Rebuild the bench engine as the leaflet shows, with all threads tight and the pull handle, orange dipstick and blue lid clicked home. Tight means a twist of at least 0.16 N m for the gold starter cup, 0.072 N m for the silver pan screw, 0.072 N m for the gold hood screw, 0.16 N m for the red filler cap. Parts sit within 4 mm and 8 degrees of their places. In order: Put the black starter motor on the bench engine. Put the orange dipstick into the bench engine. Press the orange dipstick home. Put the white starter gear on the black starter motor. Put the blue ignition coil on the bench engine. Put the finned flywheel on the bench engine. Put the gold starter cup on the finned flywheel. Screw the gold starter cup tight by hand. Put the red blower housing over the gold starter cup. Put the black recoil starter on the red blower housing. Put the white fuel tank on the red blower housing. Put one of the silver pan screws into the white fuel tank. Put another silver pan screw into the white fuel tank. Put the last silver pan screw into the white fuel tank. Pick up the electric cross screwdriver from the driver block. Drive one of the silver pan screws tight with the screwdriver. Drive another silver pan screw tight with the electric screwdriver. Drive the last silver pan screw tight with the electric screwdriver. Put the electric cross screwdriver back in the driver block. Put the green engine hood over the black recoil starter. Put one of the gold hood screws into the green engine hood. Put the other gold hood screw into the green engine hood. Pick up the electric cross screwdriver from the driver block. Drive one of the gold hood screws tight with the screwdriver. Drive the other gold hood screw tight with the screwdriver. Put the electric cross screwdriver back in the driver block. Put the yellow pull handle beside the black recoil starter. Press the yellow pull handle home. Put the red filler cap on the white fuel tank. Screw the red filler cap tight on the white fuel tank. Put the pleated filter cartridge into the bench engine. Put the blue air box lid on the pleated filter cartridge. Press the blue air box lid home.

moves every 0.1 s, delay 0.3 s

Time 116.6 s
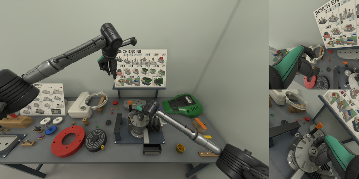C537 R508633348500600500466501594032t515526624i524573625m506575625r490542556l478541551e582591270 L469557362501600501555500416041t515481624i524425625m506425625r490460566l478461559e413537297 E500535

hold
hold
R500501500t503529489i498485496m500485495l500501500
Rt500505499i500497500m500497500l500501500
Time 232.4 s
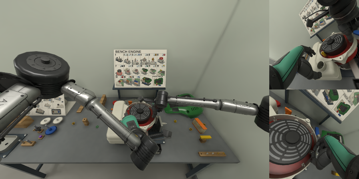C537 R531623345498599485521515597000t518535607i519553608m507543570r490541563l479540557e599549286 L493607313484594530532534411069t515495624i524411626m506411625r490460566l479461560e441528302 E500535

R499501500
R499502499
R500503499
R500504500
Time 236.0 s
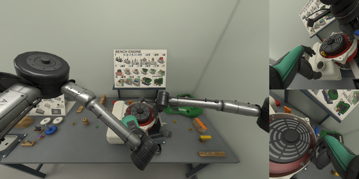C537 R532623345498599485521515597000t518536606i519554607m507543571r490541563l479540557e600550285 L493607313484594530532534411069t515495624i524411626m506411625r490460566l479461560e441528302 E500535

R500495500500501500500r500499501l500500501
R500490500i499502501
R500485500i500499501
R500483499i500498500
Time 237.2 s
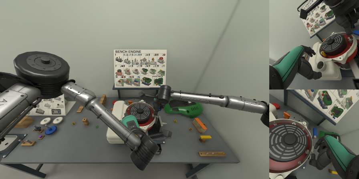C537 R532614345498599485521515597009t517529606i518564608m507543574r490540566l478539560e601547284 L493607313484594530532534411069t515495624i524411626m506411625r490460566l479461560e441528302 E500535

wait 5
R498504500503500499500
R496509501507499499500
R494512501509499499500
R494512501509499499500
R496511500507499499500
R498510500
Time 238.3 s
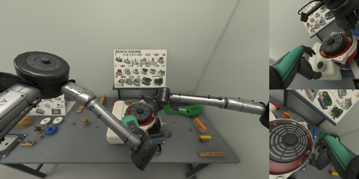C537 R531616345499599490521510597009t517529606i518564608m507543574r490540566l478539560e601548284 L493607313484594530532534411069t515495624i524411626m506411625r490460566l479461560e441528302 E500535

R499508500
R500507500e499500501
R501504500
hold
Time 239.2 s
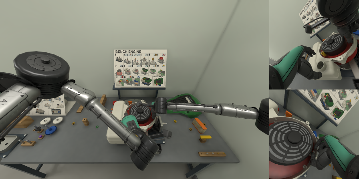C537 R530623346500600500520500598009t517529606i518564608m507543574r490540566l478539560e599551285 L493607313484594530532534411069t515495624i524411626m506411625r490460566l479461560e441528302 E500535

Ri500495500
Rt500502500i500495500
Rt500502500i501495500
Rt500499499i500499499
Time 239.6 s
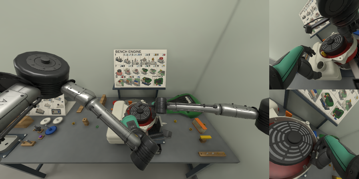C537 R530623346500600499520500598002t517534607i519558608m507543574r490540566l478539560e599551285 L493607313484594530532534411069t515495624i524411626m506411625r490460566l479461560e441528302 E500535

Rt500500499i500499499m500500498r500501498l501500499
Rl501500498
Rt500502499i500498499m500500497r500500497
Rr500500498l500500498
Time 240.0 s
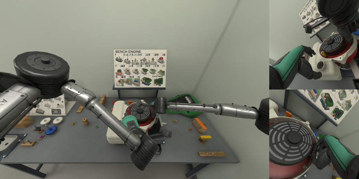C537 R530623346500600500520500598000t517535607i519554609m507543574r490540566l478539560e599551285 L493607313484594530532534411069t515495624i524411626m506411625r490460566l479461560e441528302 E500535

hold
Rm500500499
hold
R500500499
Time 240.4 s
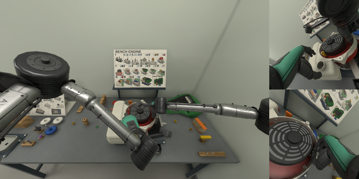C537 R530623346500600500520500598000t517535606i519554608m507543572r490540564l479539558e599551285 L493607313484594530532534411069t515495624i524411626m506411625r490460566l479461560e441528302 E500535

R501500498
hold
R502500498
hold
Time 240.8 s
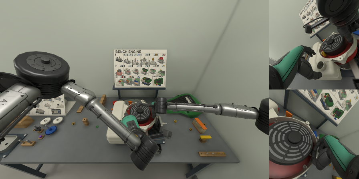C537 R530623346500600500520500598000t517535606i519554608m507543571r490540563l479539557e599551285 L493607313484594530532534411069t515495624i524411626m506411625r490460566l479461560e441528302 E500535

R501502499
R500503500
R500500500
hold
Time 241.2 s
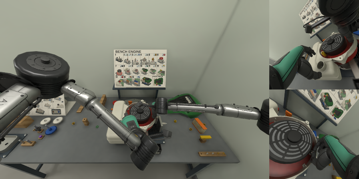C537 R530623345500600500520500598000t517535606i519554607m507543571r490540563l479539557e600551284 L493607313484594530532534411069t515495624i524411626m506411625r490460566l479461560e441528302 E500535

hold
hold
hold
hold
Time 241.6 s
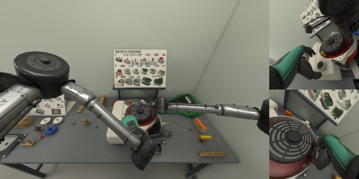C537 R530623345500600499520500598000t517535606i519554607m507543571r490540563l479539557e600551284 L493607313484594530532534411069t515495624i524411626m506411625r490460566l479461560e441528302 E500535

R500500500500501500500t501501500i500499500
hold
Rt500499500i500501500
hold
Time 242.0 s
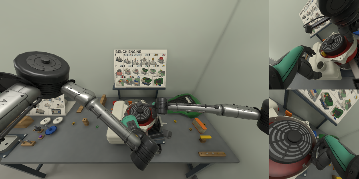C537 R530623345500600500520500598000t517535606i519554607m507543571r490540563l479539557e600551284 L493607313484594530532534411069t515495624i524411626m506411625r490460566l479461560e441528302 E500535

Rt500498500i500502500
R500499500t500495501i499508500m500500501r500500501l500500501
R500494500t500494500i499509500m500500502r500500502l500500502
R500488500t500497500
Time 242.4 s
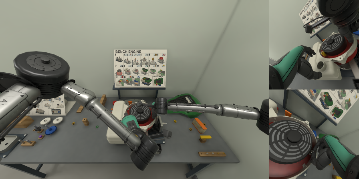C537 R530623345500600499521501598000t517534606i519554607m507543571r490540563l479539557e600551284 L493607313484594530532534411069t515495624i524411626m506411625r490460566l479461560e441528302 E500535

R500484500m499500502r500500502
R500484499m499500502
R500486500l500500501
R500489500
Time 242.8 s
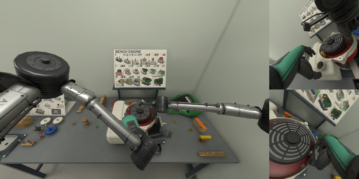C537 R531620345501600500521500598009t517529606i518563607m507543572r490540565l479539559e600550284 L493607313484594530532534411069t515495624i524411626m506411625r490460566l479461560e441528302 E500535

R500494500
hold
hold
hold
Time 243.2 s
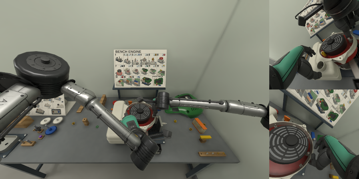C537 R531615345500600500521500598009t518530606i518564608m506543574r490540566l478539560e601548284 L493607313484594530532534411069t515495624i524411626m506411625r490460566l479461560e441528302 E500535

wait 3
R498505499
R497511499501500500500
R497513499
R497512500
R498510500500500501500
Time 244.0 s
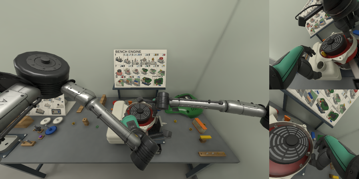C537 R530616345500600500521500598009t518530606i518564608m506543574r490540566l478539560e601548284 L493607313484594530532534411069t515495624i524411626m506411625r490460566l479461560e441528302 E500535

R499508500
R500507500
R500506500e499499501
R500504500
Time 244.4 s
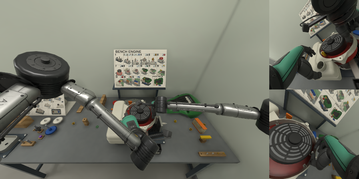C537 R529620345500600500521500598009t518530606i518564608m506543574r490540566l478539560e600551284 L493607313484594530532534411069t515495624i524411626m506411625r490460566l479461560e441528302 E500535

hold
hold
Rt500503500i500497500
Rt500505500i500495500
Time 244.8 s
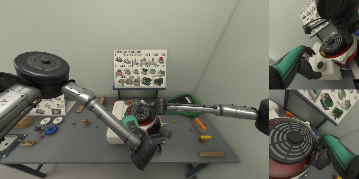C537 R529623345500600500521500598009t518530606i518564608m506543574r490540566l478539560e599551285 L493607313484594530532534411069t515495624i524411626m506411625r490460566l479461560e441528302 E500535

hold
Ri501495500
Rt500502500i501495500
Ri501495500
Rt500502500i500495500
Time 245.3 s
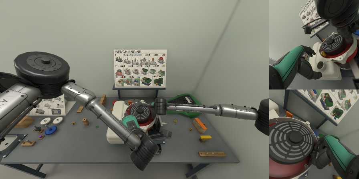C537 R529623345500600500521500598003t518534606i518560608m506543574r490540566l478539560e599552285 L493607313484594530532534411069t515495624i524411626m506411625r490460566l479461560e441528302 E500535

Rt500503500i500495500
Rt500500499i500499499l501500499
Rm500501498r500500498l501500498
Rm500500498
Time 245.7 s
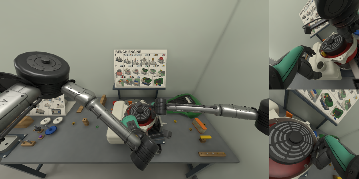C537 R529623345500600500521500598000t517535607i519555608m506543574r490540566l478539560e599551285 L493607313484594530532534411069t515495624i524411626m506411625r490460566l479461560e441528302 E500535

Rt500502499i500497499m500500497r500500498l500500498
Rr500500498
hold
hold
hold
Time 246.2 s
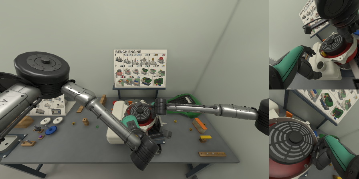C537 R529623345500600500521500598000t517535606i519555608m506543572r490540564l479539558e599551285 L493607313484594530532534411069t515495624i524411626m506411625r490460566l479461560e441528302 E500535

R501500499
R502499499
hold
R502499500
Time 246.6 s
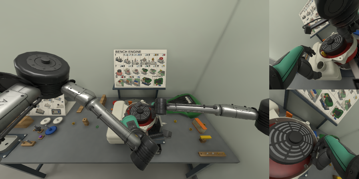C537 R529623345500600500521500598000t517535606i519554608m506543571r490540563l479539557e599551285 L493607313484594530532534411069t515495624i524411626m506411625r490460566l479461560e441528302 E500535

R502500500
R502500500
hold
R500501499
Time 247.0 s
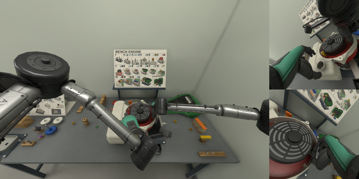C537 R530623345500600500521500598000t517535606i519554608m506543571r490540563l479539557e600551284 L493607313484594530532534411069t515495624i524411626m506411625r490460566l479461560e441528302 E500535

R499502500
R499502500
hold
R500501499
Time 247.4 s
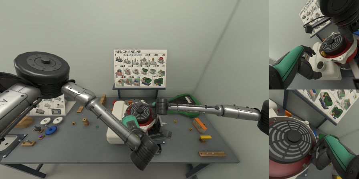C537 R530623345500600500521500598000t517535606i519554608m506543571r490540563l479539557e600551284 L493607313484594530532534411069t515495624i524411626m506411625r490460566l479461560e441528302 E500535

hold
R499501500
hold
hold
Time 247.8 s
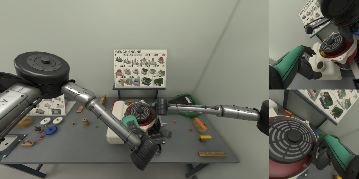C537 R530624345500600500521500598000t517535606i519554608m506543571r490540563l479539557e600552284 L493607313484594530532534411069t515495624i524411626m506411625r490460566l479461560e441528302 E500535

Rt500501500i500499500
hold
Rt500499500i500501500
Rt500498500i500502500
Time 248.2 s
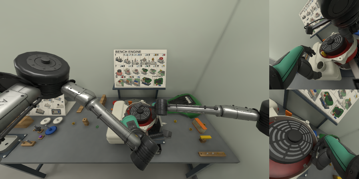C537 R530624345500600500521500598000t517535606i519554608m506543571r490540563l479539557e600552284 L493607313484594530532534411069t515495624i524411626m506411625r490460566l479461560e441528302 E500535

Rt500497500i500503500
R500499499t500494500i499507499m500500501r500500501l500500501
R500494499i498509499m500500502r500500502l500500502
R500489500t501498500i499507500
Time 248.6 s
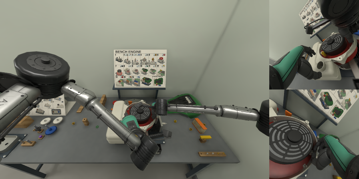C537 R530624345500600500521500598000t517534606i519556609m506543571r490540563l479539557e600552284 L493607313484594530532534411069t515495624i524411626m506411625r490460566l479461560e441528302 E500535

R500485500m500500502r500500502
R500483500m500500502l500500501
R500485500
R500489500
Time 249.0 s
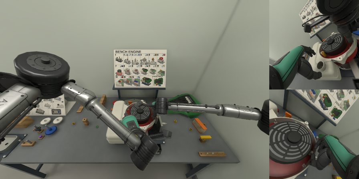C537 R530621345500600500521500598010t517529606i518564608m506543572r490540564l479539559e600551284 L493607313484594530532534411069t515495624i524411626m506411625r490460566l479461560e441528302 E500535

hold
R500498500
hold
hold
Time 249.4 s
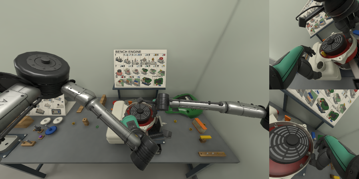C537 R530616345500600500521500598009t518530606i518565608m506543574r490540565l478539559e601549284 L493607313484594530532534411069t515495624i524411626m506411625r490460566l479461560e441528302 E500535

Rr500500501
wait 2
R508504496500501500500
R518509492500503500500
R530515487500506500500e517502483
R539520482500508500500e522501477
R543522480500509500500e523502473
